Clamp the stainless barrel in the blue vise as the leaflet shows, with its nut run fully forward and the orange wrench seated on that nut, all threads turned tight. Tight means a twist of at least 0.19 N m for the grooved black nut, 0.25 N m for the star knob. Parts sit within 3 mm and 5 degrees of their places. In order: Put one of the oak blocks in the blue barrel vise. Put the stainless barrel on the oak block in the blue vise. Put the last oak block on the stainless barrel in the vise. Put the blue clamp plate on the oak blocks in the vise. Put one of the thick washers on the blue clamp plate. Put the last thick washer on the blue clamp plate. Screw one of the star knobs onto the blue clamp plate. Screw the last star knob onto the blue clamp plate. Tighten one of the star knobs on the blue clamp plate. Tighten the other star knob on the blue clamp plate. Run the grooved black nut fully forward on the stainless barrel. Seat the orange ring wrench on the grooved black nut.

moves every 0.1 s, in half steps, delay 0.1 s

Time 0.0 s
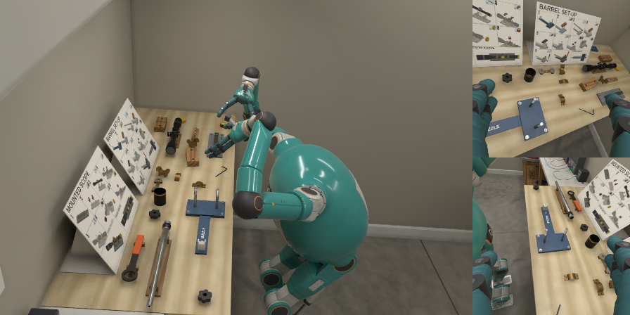C530 R515714703475556421403481518126t500425646i512574647m488574647e538747785 L499704633435559548536469588126t500575645i512426647m488426647e523709543

hold
R502494500 L502494500
R502480500500500502500e488486495 L504480500e495486506
R504462500e481472490 L504462500500500502500e497470508
R504450500e485458488 L504448500e503458506
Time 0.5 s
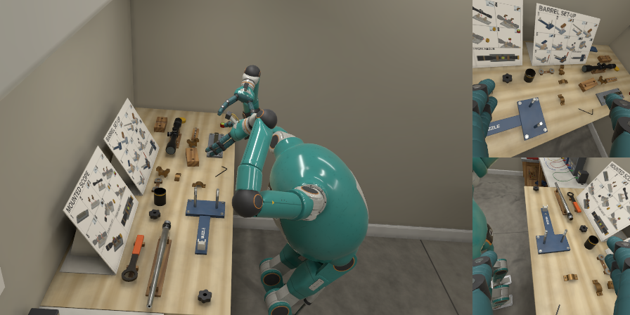C530 R516709703474555421404480518126t500425646i512574647m488574647e536743784 L499699633435559548537469588126t500575645i512426647m488426647e523706544

R504444500500500500500e491450491 L504442500500500502500e507452507
R504442500500500502500e493450491 L504442500e512450505
R502450500e495456491 L502450500e516454500
R500458500e497464492 L500458500e516460498
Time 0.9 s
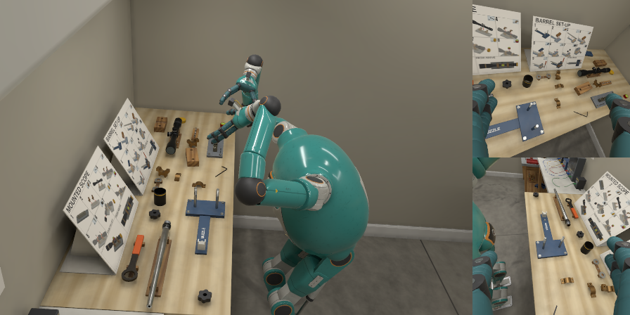C530 R517697703474555421404479518126t500425646i512574647m488574647e535732782 L500687633434558548537470588126t500575645i512426647m488426647e525695545

R498464500e497468490 L498464500e518464498
R494470499500500498500e497474488 L494470499e521468494
R492486499500500496500e498490486 L490488499500500498500e519482492
R492500499e497502490 L490504499500500496500
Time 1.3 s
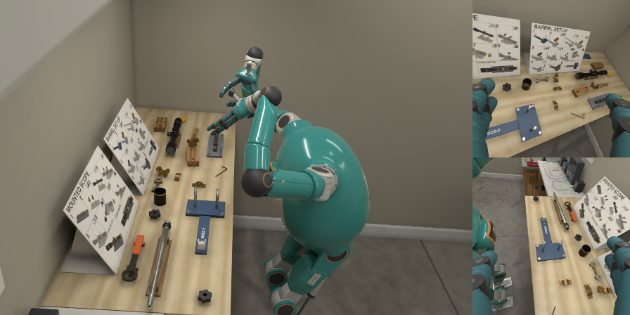C530 R516691703474555421404480518126t500425646i512574647m488574647e534727780 L500680633434558548537470588126t500575645i512426647m488426647e528689544

R494508499e496506496
L498506500
hold
hold
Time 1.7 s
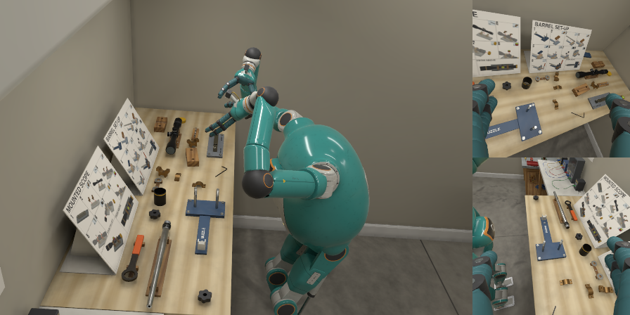C530 R515692703475556421403481518126t500425646i512574647m488574647e534728779 L498682633435559548537469588126t500575645i512426647m488426647e529690543

E500536
R500498500
hold
L500498500
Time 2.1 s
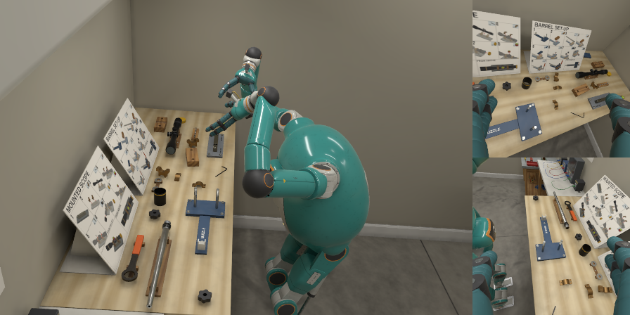C530 R515692703475556421403481518126t500425646i512574647m488574647e534728779 L498682633435559548537469588126t500575645i512426647m488426647e529690543

hold
hold
E500505
E499527
E499558
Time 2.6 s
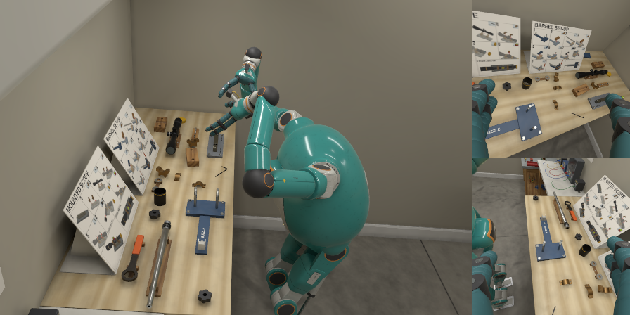C530 R515692703475556421403481518126t500425646i512574647m488574647e534728779 L498682633435559548537469588126t500575645i512426647m488426647e529689543

E498586
E498596
E498585
E498556
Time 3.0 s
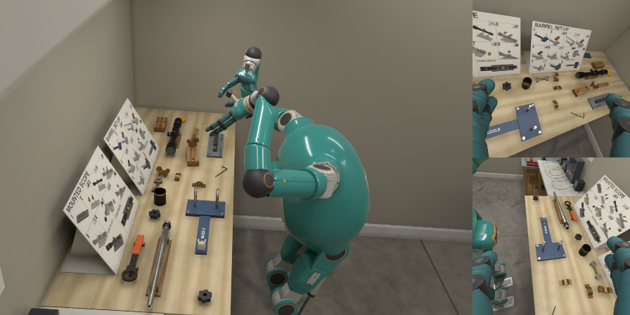C530 R515692703475556421403481518126t500425646i512574647m488574647e534728779 L498682633435559548537469588126t500575645i512426647m488426647e529689543

hold
hold
hold
hold
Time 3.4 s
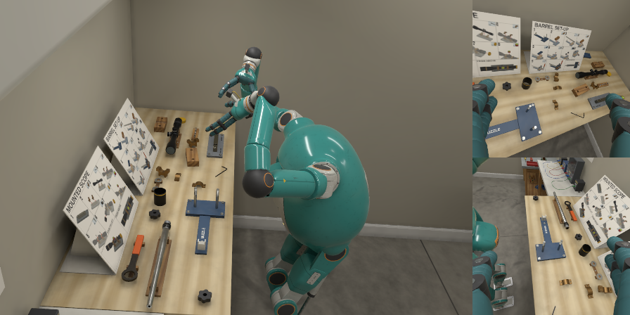C530 R515692703475556421403481518126t500425646i512574647m488574647e534728779 L499682633435559548537469588126t500575645i512426647m488426647e529689543

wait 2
R500494500t500504500i500496500m500496500
R500488500t500512500i500488500m500488500
hold
Rt500510499i500490499m500490499
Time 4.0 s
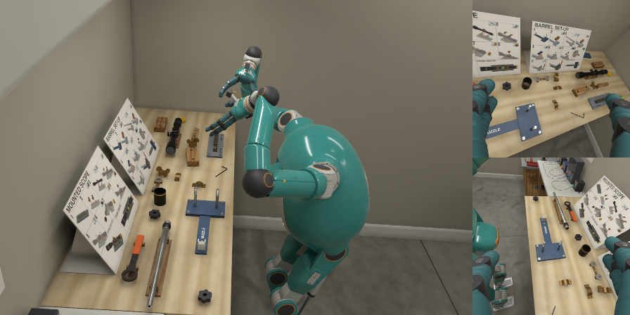C530 R515690703475556421403481518121t500430646i512569647m488569647e534726779 L499682633435559548537469588126t500575645i512426647m488426647e529689543

Rt500507499i500490499m500490499
Rt500506500i500489500m500489500
Rt500506500i500489500m500489500
Rt500506500i500494500m500494500
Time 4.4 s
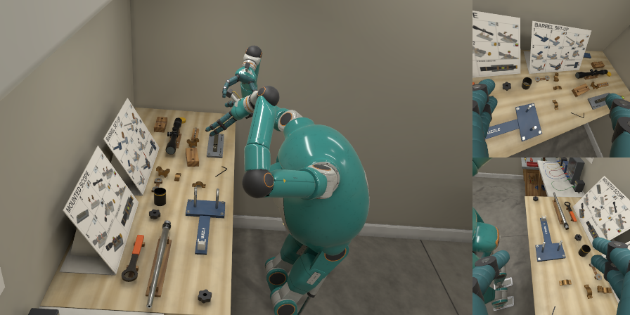C530 R515690703475556421403481518096t500441645i512555646m488555646e534726779 L499682633435559548537469588126t500575645i512426647m488426647e529689543

Rt500507500i500495500m500495500
R502500498498498498500t500502500i500499500m500499500
R507502495499496494500t500504501i500492500m500492500
R509504493497494492500t500502500i500499500m500499500e506502503
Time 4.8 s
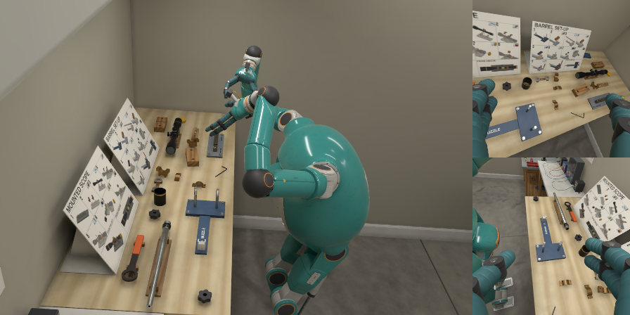C530 R515690703475556421403482517083t500448646i512548646m488548646e534726779 L499682633435559548537469588126t500575645i512426647m488426647e529689543

R513504489495492489500i500498500m500498500e506506503
R517504488493488485500t500503499i500503500m500503500e502508500
R519504486492486481500t500502500i500502500m500502500e502510500
R524502484488484477500e504512502
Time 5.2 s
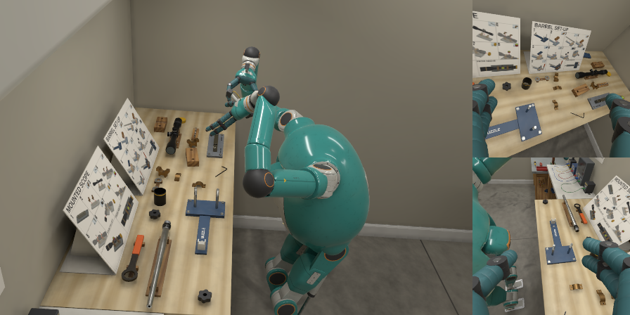C530 R518691701485555418401490512078t500450646i512545647m488545647e534727779 L499681633435559548537469588126t500575645i512426647m488426647e530689543

R528500485486482475500e506514503
R530496485485480470500e504514500
R529490487483480466500e506514501
R529488489481480462500e508518503
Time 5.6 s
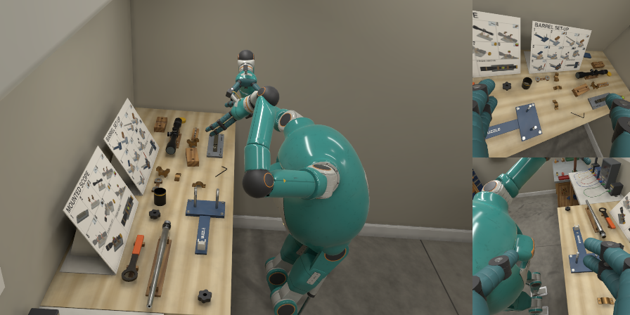C530 R525691697506547412400510499078t500452646i512547647m488547647e535730779 L499681633435559548537469588126t500575645i512426647m488426647e529689543

R529482491480478458500e508518503
R527474494476478454500e510520503
R522464500475478449500e512522503
R513458507473480445500e512522501
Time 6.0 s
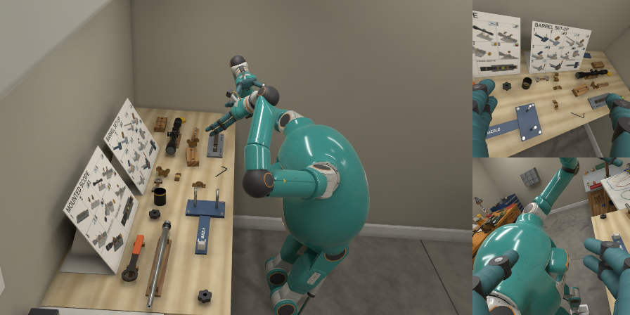C530 R531686695532527409410538480078t500452646i512547647m488547647e537734780 L499681633435559548537469588126t500575645i512426647m488426647e529689543

R501452512471480441500e514524503
R486450519470482437500e516526503
R469448525468482433500e518528504
R453448532467484427500e520526504
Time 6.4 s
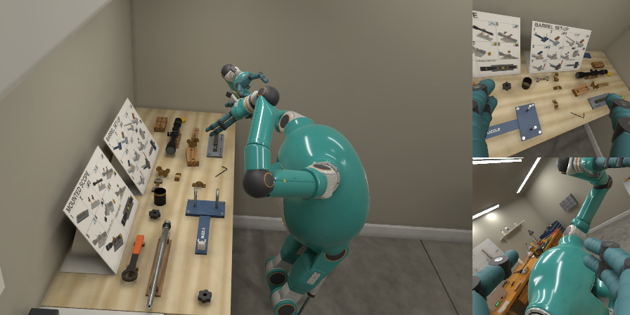C530 R531674698549484415443568454078t500452646i512547647m488547647e541740781 L498682633435559548537469588126t500575645i512426647m488426647e529689543

R434454538467486423500e522528504
R413464546467486419500e524528502
R395478550468486417500e524526502
R376498555466488412500e528526503
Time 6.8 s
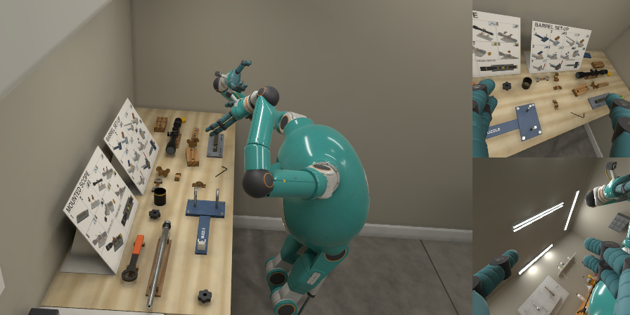C530 R515663707535439429492573433078t500452646i512547647m488547647e546745782 L499681633435559548537469588126t500575645i512426647m488426647e530689543

R360524557466488408500e530528505
R352548560466488408500e530526503
R346580560467488404500e532526503
R348608556467488402500e534522503
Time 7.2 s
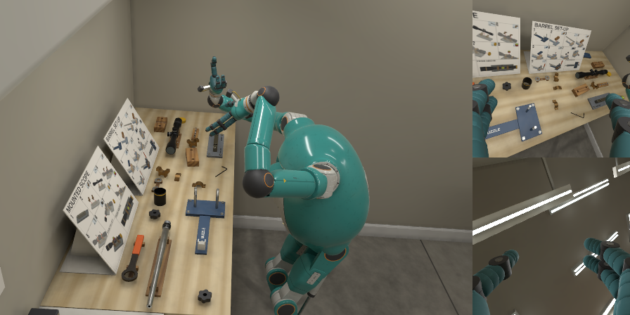C530 R483670721488415449540542419078t500452646i512547647m488547647e552750782 L499681633435559548537469588126t500575645i512426647m488426647e530689543

R351642550467486398500e532522503
R359670543468484395500e526518502
R367698530466480388500e518512502
R386700513468476391500
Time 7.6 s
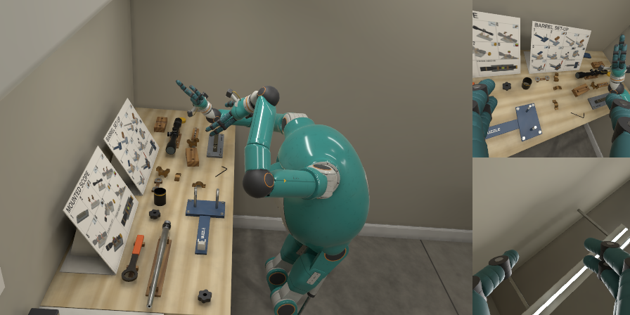C530 R454699730438431463560489421078t500452646i512547647m488547647e557753783 L499682633435559548537469588126t500575645i512426647m488426647e529689543

R410682500471474399500
R429652491475476407500
R445616491480480416500
R458586494483484424500
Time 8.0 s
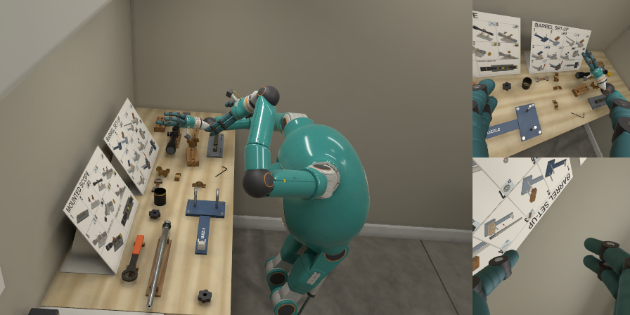C530 R431742730410488457537428442078t500452646i512547647m488547647e552751782 L499681633435559548537469588126t500575645i512426647m488426647e529689543

R468566501484488430500
R477548506484492432500e458466494
R485534511486494434500e459464492
R495524514488498439500e463458492
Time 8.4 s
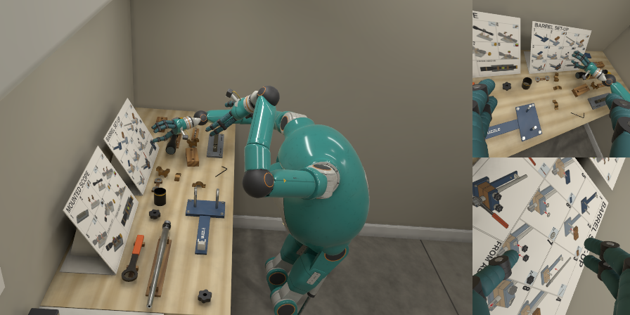C530 R425755730417523450504412453078t500452646i512547647m488547647e546746781 L499682633435559548537469588126t500575645i512426647m488426647e529689543

R504512518490502441500e466452495
R512506523490506441500e471456493
R517502528489508443500e472460493
R523492532489510447500
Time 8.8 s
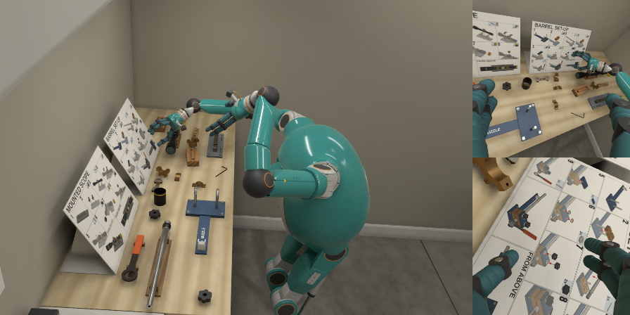C530 R427759735436555447459417463078t500452646i512547647m488547647e537735780 L499681633435559548537469588126t500575645i512426647m488426647e530689543

R529494535489512447500
R533484537491514449500
R536486540491514449500
R538486544491516451500e486460495
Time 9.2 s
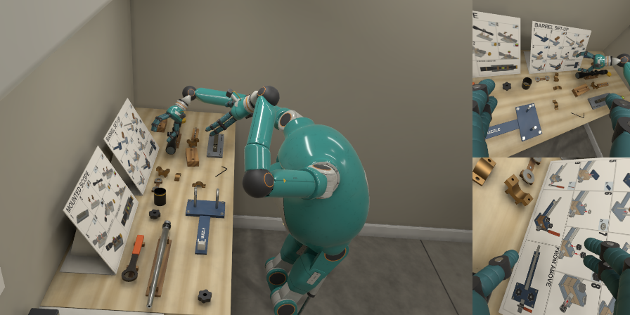C530 R434757743455572447427437475078t500452646i512547647m488547647e533727778 L499681633435559548537469588126t500575645i512426647m488426647e529689543

R538486546492518455500e490462495
R540484548492520457500e492468495
R538484546490520459500e492468495
R536490544491520463500
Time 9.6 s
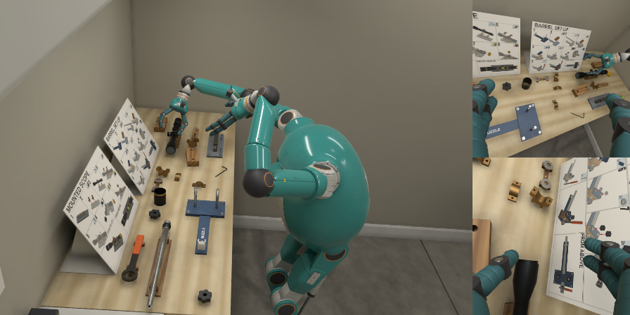C530 R441754752472580447409460489078t500452646i512547647m488547647e532721778 L499681633435559548537469588126t500575645i512426647m488426647e530689543

R532486541493518467500
R530486539494516473500
R527490533494516477500e498486498
R523492528494514479500e498482498
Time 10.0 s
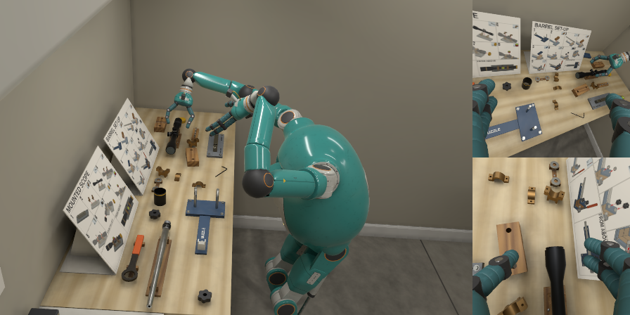C530 R450752762485582444401486506078t500452646i512547647m488547647e531716777 L499681633435559548537469588126t500575645i512426647m488426647e529689543

R518490524496510484500
R516496518497508488500
R513492515497508492500
R509496511499506492500
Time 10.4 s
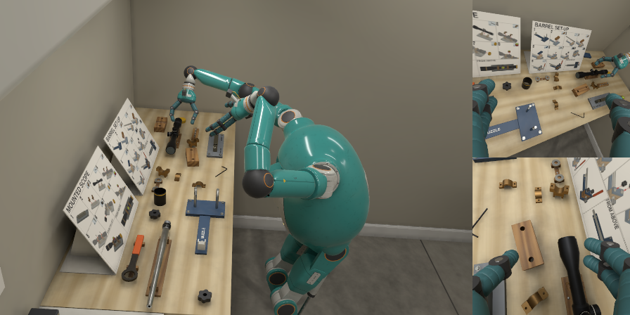C530 R454750766489581443401497514078t500452646i512547647m488547647e531714777 L498682633435559548537469588126t500575645i512426647m488426647e529689543

R503498506498502496500
hold
R500500500500500500500
hold
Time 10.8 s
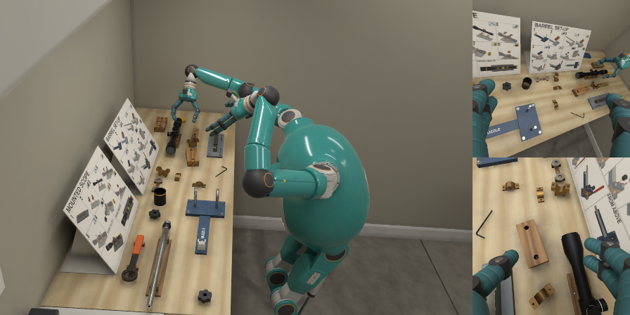C530 R455749768490581442401500516078t500452646i512547647m488547647e530714776 L499682633435559548537469588126t500575645i512426647m488426647e529689543

hold
R500538500
R500570500
R500556500
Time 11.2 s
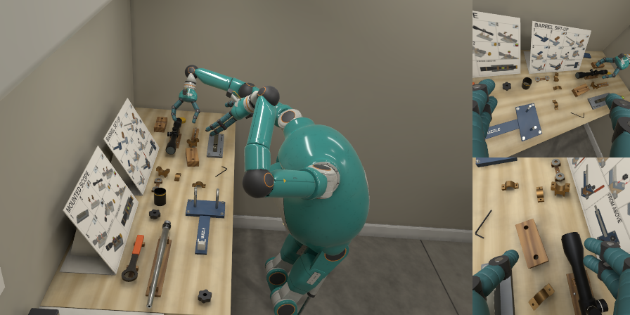C530 R455755768490581442401500516078t500452646i512547647m488547647e531717777 L499681633435559548537469588126t500575645i512426647m488426647e529689543

R500518500
hold
L500500498
hold
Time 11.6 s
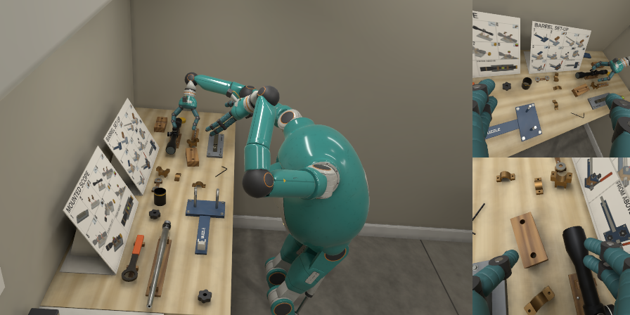C530 R455759768490581442401500516078t500452646i512547647m488547647e531718778 L499681633435559548537469588126t500575645i512426647m488426647e529689543

B500498500
B500495501
B500492502
B501488503
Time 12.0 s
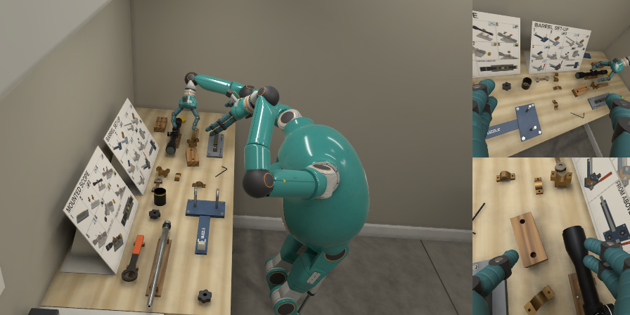C530 R455759768490581442401500516078t500452646i512547647m488547647e531718779 L498681633435559548537469588126t500575645i512426647m488426647e530689545

B501485504
B501482504
B501479505
B501476505
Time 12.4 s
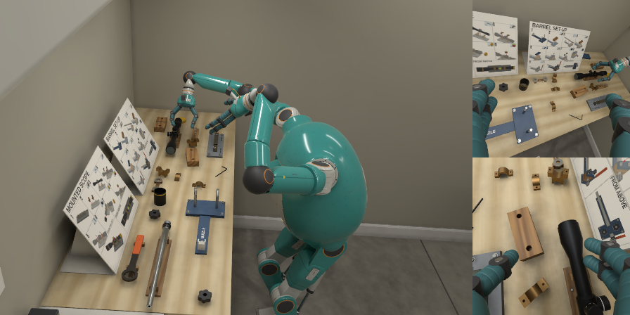C530 R453759773491581442401500515078t500452646i512547647m488547647e529718784 L498682638435559547536469588126t500575645i512426647m488426647e530689549

B501473506
B501471507
B502469507
B502467508
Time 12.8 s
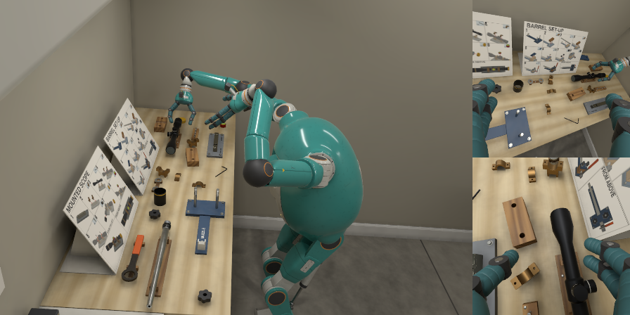C530 R449759782492581442401500513078t500452646i512547647m488547647e525718794 L496681648434559546534469589126t500575645i512426647m488426647e530689559

B502465508
B502464508
B502463509
B502462509
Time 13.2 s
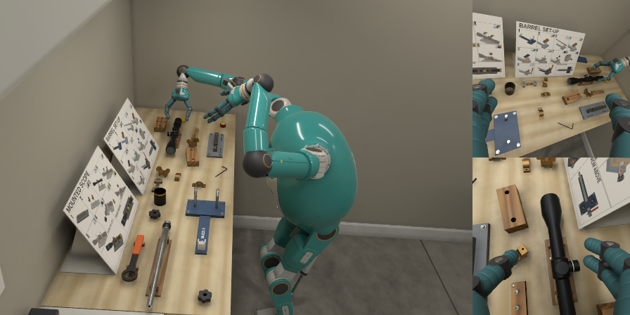C530 R443759795494581442401500511078t500452646i512547647m488547647e518718811 L494681662433559544532469590126t500575645i512426647m488426647e530689576

B502461509
B502460509
B502461509
B502461509
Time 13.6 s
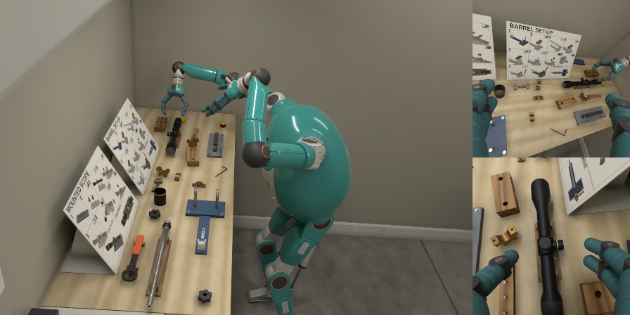C530 R437759805495581441400500508078t500452646i512547647m488547647e512718822 L492681674432559543529469590126t500575645i512426647m488426647e530689588

B502462509
B502463509
B502464508
B501465508
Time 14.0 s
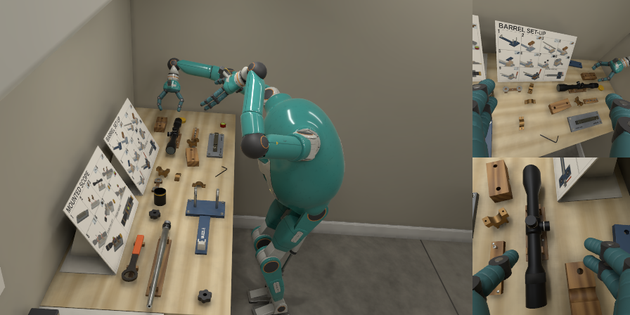C530 R430759819497581441400500505078t500452646i512547647m488547647e504718839 L488681690430559540527469591126t500575645i512426647m488426647e529689606

B501468508
B502470507
B502472506
B501474506
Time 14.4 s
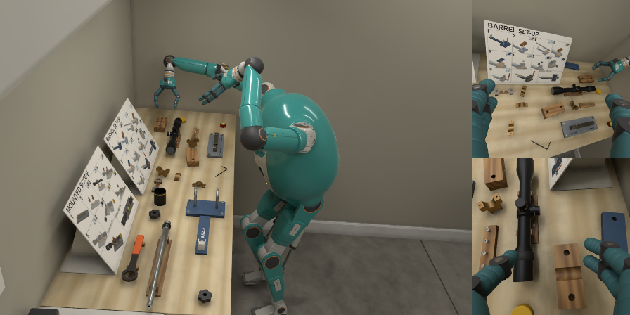C530 R425759828498581441400500503078t500452646i512547647m488547647e499718848 L486681700430559539525469592126t500575645i512426647m488426647e528689615

B501477506
B501480505
B501483504
B500486503
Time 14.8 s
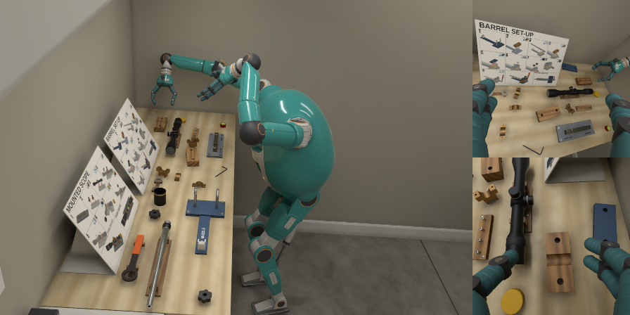C530 R420759835499581441400500501078t500452646i512547647m488547647e494718856 L483681708429559538523469592126t500575645i512426647m488426647e527689624

B500490502
B500493501
hold
hold
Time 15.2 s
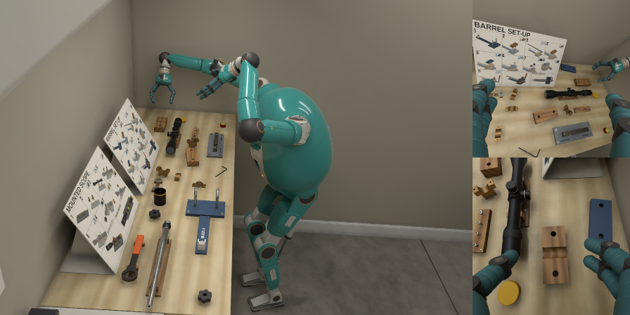C530 R418759839499581441400500501078t500452646i512547647m488547647e492718861 L482681712429559537523469592126t500575645i512426647m488426647e527689629

hold
hold
hold
hold
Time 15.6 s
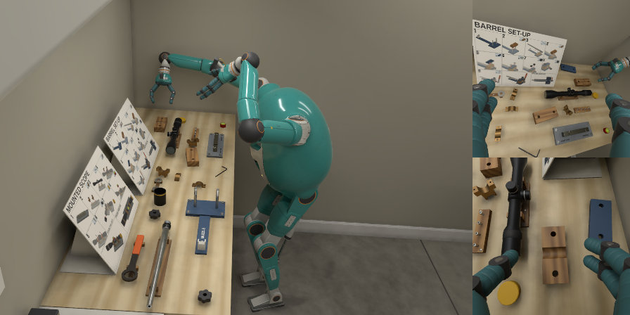C530 R419759839499581441400500501078t500452646i512547647m488547647e492718860 L482681712429559537523469592126t500575645i512426647m488426647e527689629

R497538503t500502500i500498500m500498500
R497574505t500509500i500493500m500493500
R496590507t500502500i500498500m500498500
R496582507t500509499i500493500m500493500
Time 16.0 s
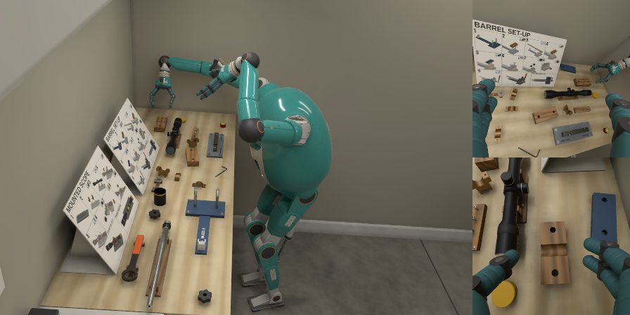C530 R418770840500581441400500501070t500456646i512543647m488543647e492724860 L482682712429559537523469592126t500575645i512426647m488426647e527690629

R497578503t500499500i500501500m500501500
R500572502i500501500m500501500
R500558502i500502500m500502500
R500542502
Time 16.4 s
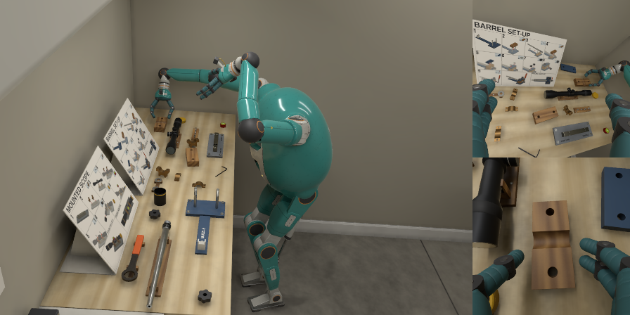C530 R418786841500581441400500501068t500457646i512543647m488543647e490732857 L482681712429559537523469592126t500575645i512426647m488426647e527689629

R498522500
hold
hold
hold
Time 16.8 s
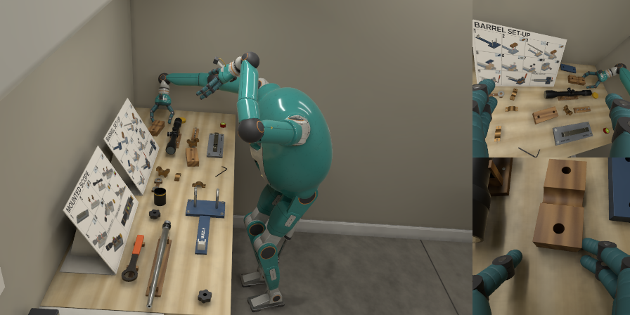C530 R417790841500581441400500501070t500456646i512543647m488543647e490733857 L482681712429559537523469592126t500575645i512426647m488426647e527689629

hold
R500466494500502500500t500496500i500504500m500504500
R498436485500506500500
R489436464500514500500e517462523
